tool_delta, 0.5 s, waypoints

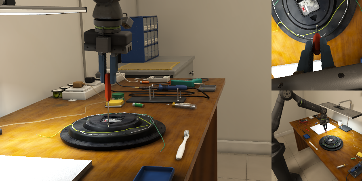R -77 151 973, -6 99 15, 96 10 -26, 15. Camera 326, -1 19 98, 100 5 0

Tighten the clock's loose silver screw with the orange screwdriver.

R497503501500499637491
